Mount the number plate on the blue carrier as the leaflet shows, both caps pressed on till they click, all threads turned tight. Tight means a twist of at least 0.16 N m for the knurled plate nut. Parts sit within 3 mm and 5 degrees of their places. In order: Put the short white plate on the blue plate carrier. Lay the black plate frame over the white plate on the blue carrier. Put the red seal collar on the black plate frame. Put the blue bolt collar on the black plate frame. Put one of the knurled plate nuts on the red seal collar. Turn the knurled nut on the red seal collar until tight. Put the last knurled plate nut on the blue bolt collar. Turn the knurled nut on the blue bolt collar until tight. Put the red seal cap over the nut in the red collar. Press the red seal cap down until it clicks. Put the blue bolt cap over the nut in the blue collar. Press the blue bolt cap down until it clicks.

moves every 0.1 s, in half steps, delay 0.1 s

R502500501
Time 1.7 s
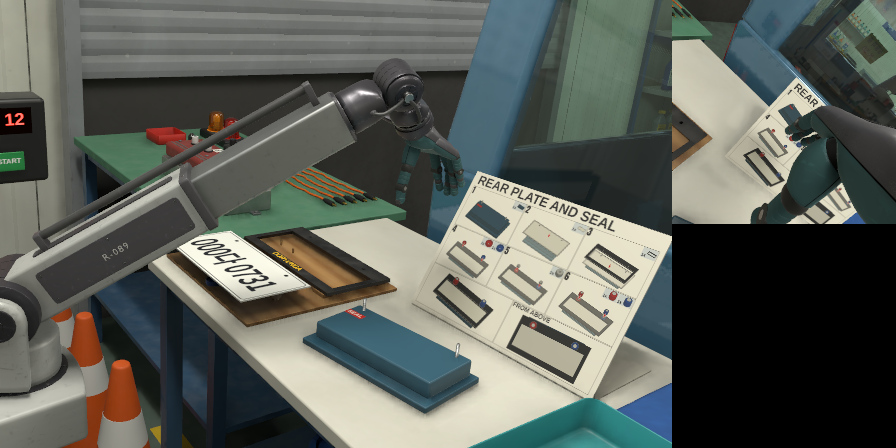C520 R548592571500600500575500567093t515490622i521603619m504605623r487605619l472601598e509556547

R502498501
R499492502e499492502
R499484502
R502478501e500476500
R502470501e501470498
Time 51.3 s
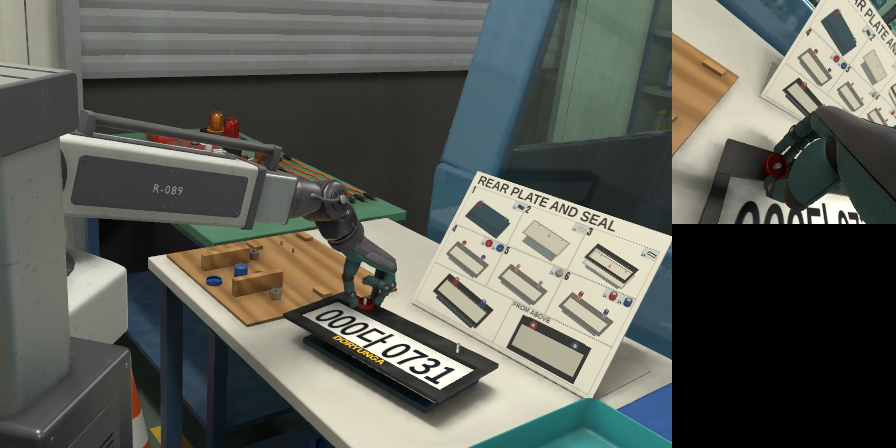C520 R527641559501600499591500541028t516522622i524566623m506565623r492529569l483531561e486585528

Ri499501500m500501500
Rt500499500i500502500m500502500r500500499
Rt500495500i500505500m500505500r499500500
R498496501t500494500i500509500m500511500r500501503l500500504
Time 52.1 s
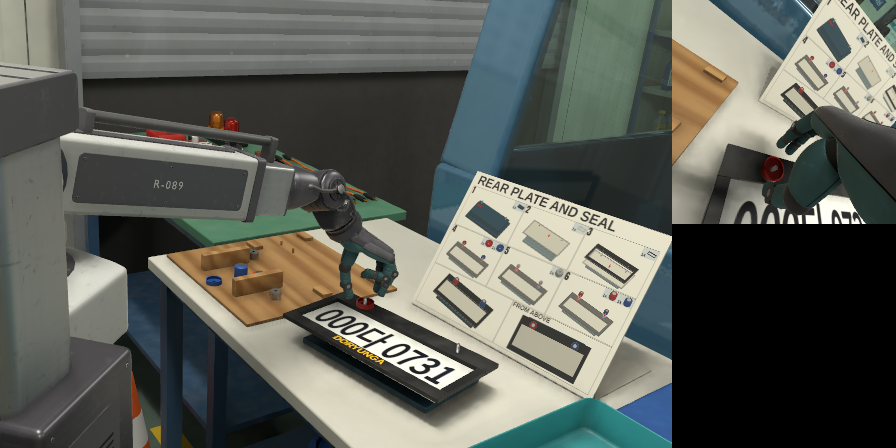C520 R525635560501600499591500541045t515516622i523576623m506577623r492530575l482530566e484580529

R412474547500504500500
R407490550498506501500
R406500552500506503500
R406502552501504502500
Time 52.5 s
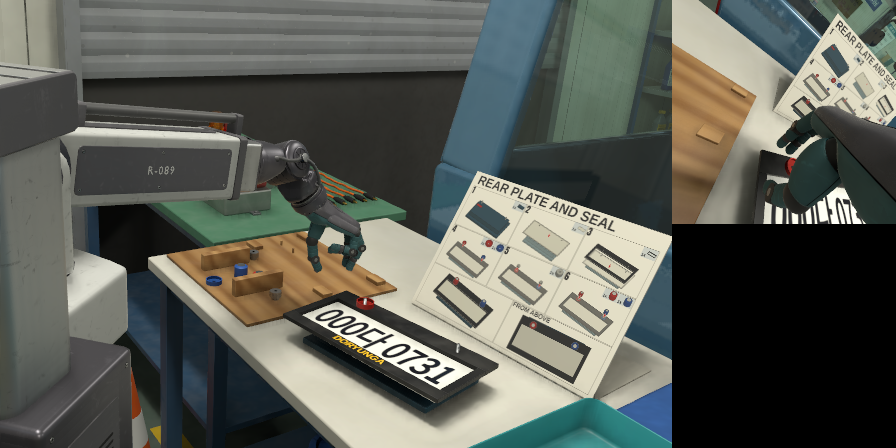C520 R508628569501600499592499538044t515518622i523577623m506577623r491531578l482532569e469575536

R404502550501504502500l500500501
R404502550501506502500
R404500550500506503500
R406500552500506503500
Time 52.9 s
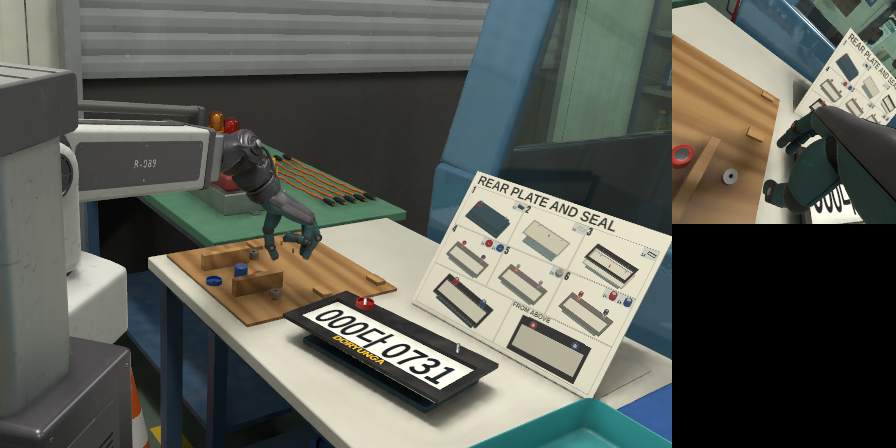C520 R487629579501600500594499534044t515518622i523577623m506577623r491531578l482532570e452575544

R406500552
R406504552501504502500
R409516549501504502500
R416530546
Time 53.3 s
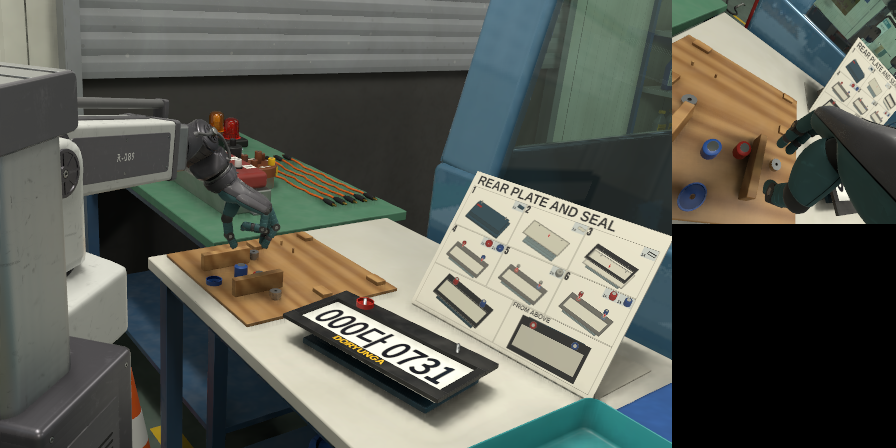C520 R467629590501600500595499531044t515518622i523577623m506577623r491531578l482532570e436575554

R436544535498502501500
R457552523
R480552511
R495542504
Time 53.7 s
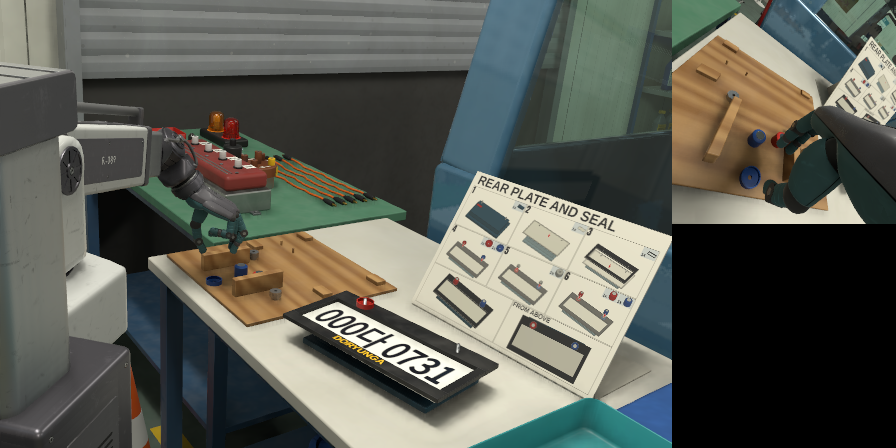C520 R453636597501600500596499529044t515518622i523577623m506577623r491531578l482532570e424582562

R501524502
hold
hold
R503500500
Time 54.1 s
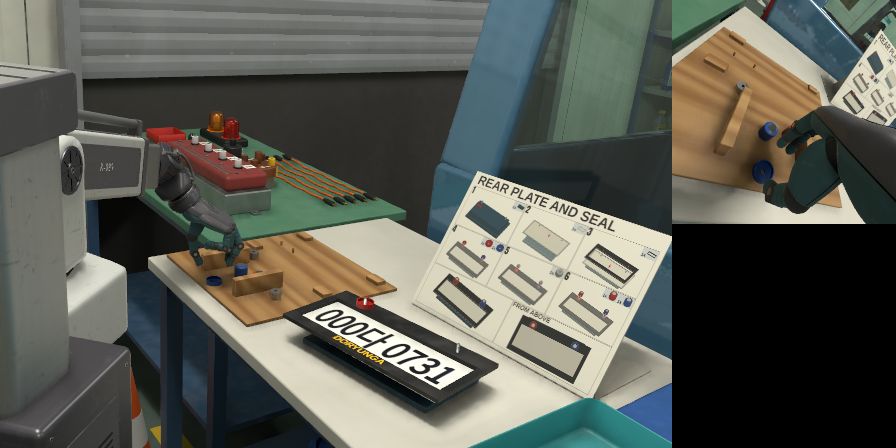C520 R451643598500600500596500529044t515518622i523577623m506577623r491531578l482532570e423587562

hold
hold
hold
R503500500
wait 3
R500518500
R500536500
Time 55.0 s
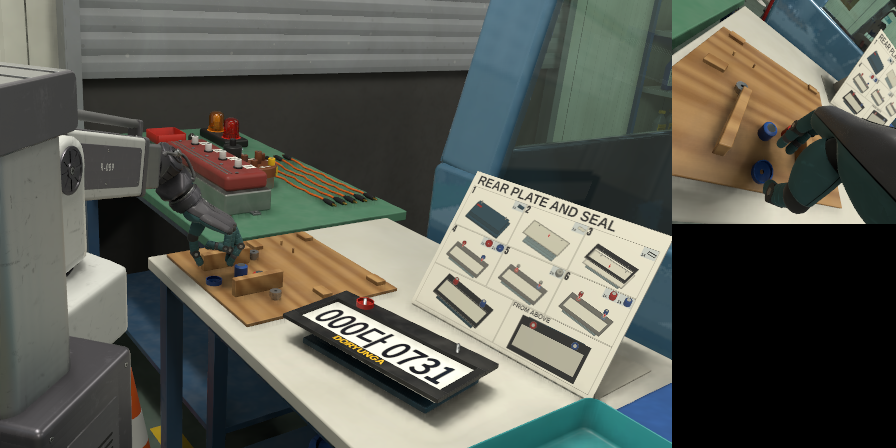C520 R452643598500600500596500529044t515518622i523577623m506577623r491531578l482532570e424587562

R501540502
R503534500
R503528500
R500524500
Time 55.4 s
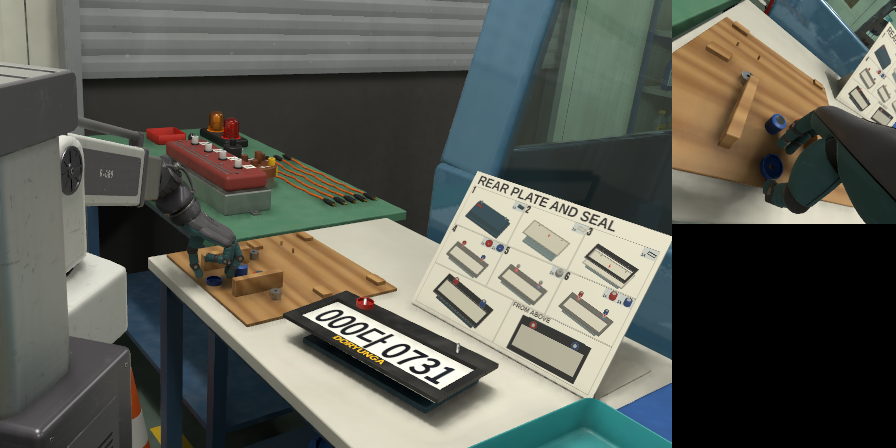C520 R452650598500600500596500529044t515518622i523577623m506577623r491531578l482532570e424593563

R500514500
hold
hold
Rt500504500i500497500m500497500
Rt500505500i500495500m500495500
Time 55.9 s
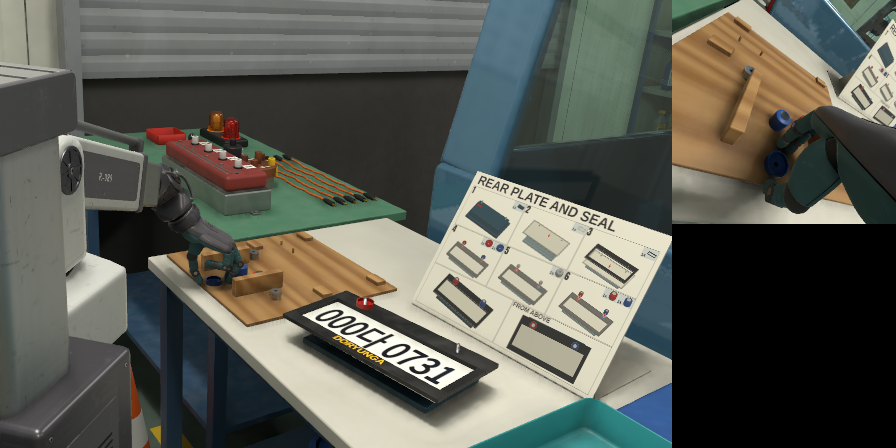C520 R452653598501600500596499529044t515518622i523577623m506577623r491531578l482532570e423595563

Rt500505500
Rt500505500i500495500
Rt500500499i500495500m500495500
Ri500495500m500495500
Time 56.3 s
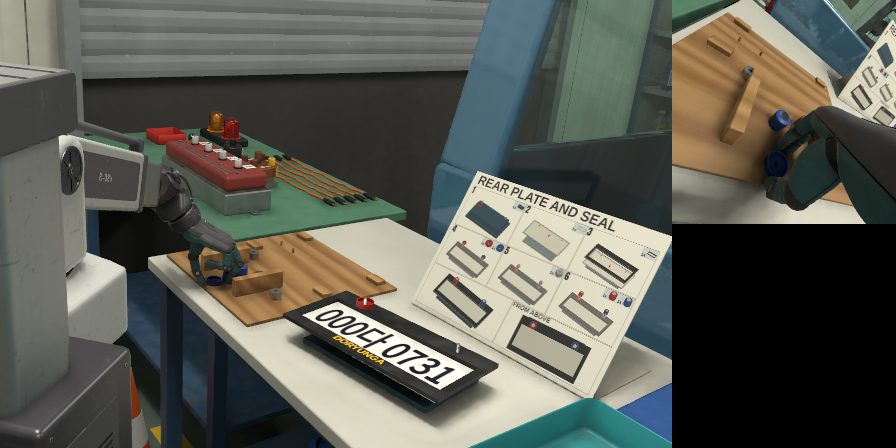C520 R452653598501600500596499529037t515522623i523571623m507576623r491531578l482532570e423595563

Ri500495500m500495500
Ri500495500m500494500
Ri500494500
Rt500500501i500499500m500494500
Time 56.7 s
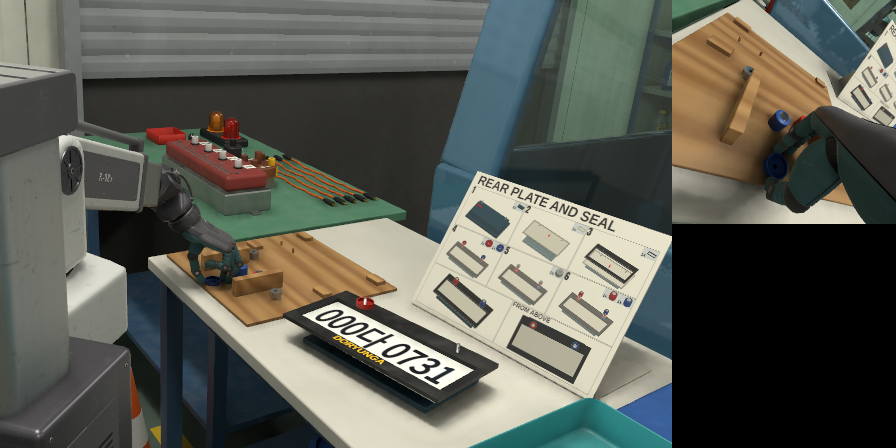C520 R452653598501600500596499529034t515521622i524566623m507575623r491531578l482532570e423595563

Ri500501500m500493500
Rt500501500
Rm500492499
Rm499492499
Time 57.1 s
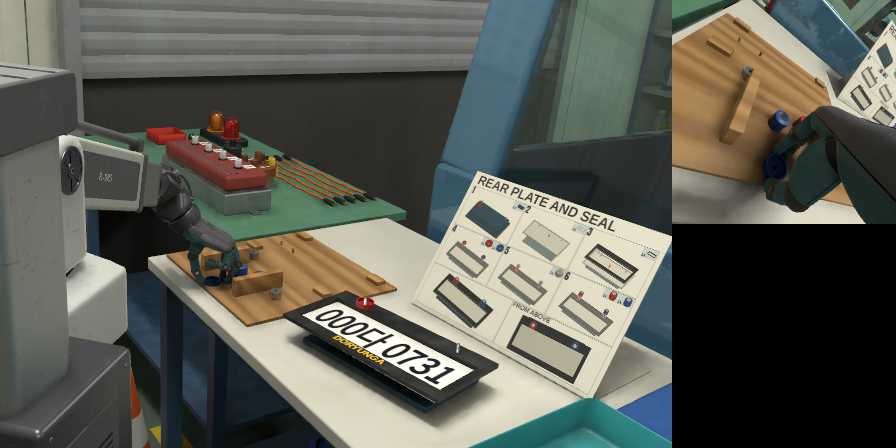C520 R452653598501600500596499529034t515520622i524565623m507572624r491531578l482532570e423595563

Rm499493499
Rm500494500
Rm500494500
hold
